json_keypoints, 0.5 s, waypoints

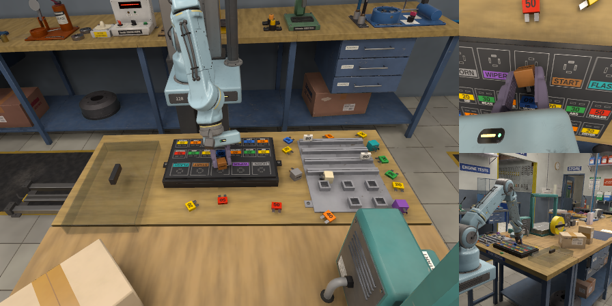R 625 125 915, 41 10 -91, 23 -97 0, 30. Base. Camera 1229 185 1485, -75 -3 -66, 1 100 -5
{"arm": {"points": [575.6, 113.8, 1024.2, 619.2, 149.9, 915.4, 630.9, 100.8, 915.5]}, "base": [0.0, 0.0, 0.000]}

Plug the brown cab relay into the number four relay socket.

{"arm": {"points": [608.6, 120.0, 1036.2, 622.7, 148.7, 917.8, 634.4, 99.6, 918.0]}, "base": [0.0, 0.1, 0.000]}
